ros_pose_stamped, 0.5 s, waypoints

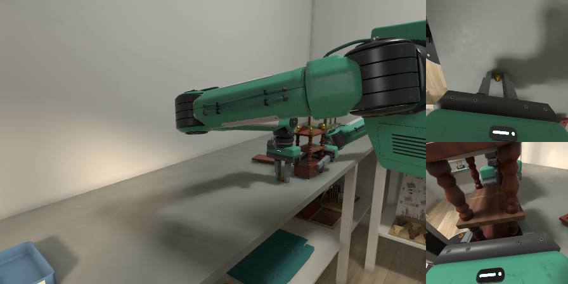R 467 -73 45, -17 95 -26, 99 17 0, 72. L 472 58 12, 0 0 -100, 99 17 0, 26. Base. Camera -189 743 371, 83 -50 -23, -52 -85 -3
right_pose: {position: {x: 0.4675, y: -0.0734, z: 0.0454}, orientation: {x: -0.510, y: -0.607, z: -0.393, w: 0.467}}
right_gripper: {position: 0.0718}
left_pose: {position: {x: 0.4724, y: 0.0585, z: 0.0121}, orientation: {x: -0.645, y: -0.764, z: 0.003, w: 0.000}}
left_gripper: {position: 0.0260}
base: {forward: 0.0000, left: 0.0000, turn_left: 0.000}

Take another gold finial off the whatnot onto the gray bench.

right_pose: {position: {x: 0.4664, y: -0.0733, z: 0.0406}, orientation: {x: -0.509, y: -0.607, z: -0.393, w: 0.467}}
right_gripper: {position: 0.0617}
left_pose: {position: {x: 0.4731, y: 0.0589, z: 0.0732}, orientation: {x: -0.645, y: -0.764, z: 0.003, w: 0.000}}
base: {forward: 0.0001, left: -0.0001, turn_left: 0.000}
